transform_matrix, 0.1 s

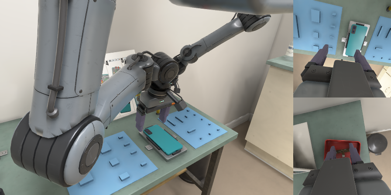R 533 -263 33, 50 0 -86, 0 -100 0, 44. L 217 36 131, 17 0 -98, -1 -100 0, 86. Base. Camera -221 378 521, 71 -52 -47, -57 -82 4
right matrix: 0.865 -0.002 0.503 0.533 -0.001 -1.000 -0.003 -0.263 0.503 0.002 -0.865 0.033; gripper: 0.044
left matrix: 0.985 -0.006 0.174 0.217 -0.007 -1.000 0.001 0.036 0.174 -0.002 -0.985 0.131; gripper: 0.086
base: 0.000 0.000 0.000

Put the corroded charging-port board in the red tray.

right matrix: 0.865 -0.002 0.503 0.522 -0.001 -1.000 -0.003 -0.265 0.503 0.002 -0.865 0.061
left matrix: 0.985 -0.007 0.174 0.216 -0.007 -1.000 0.001 0.036 0.174 -0.002 -0.985 0.131
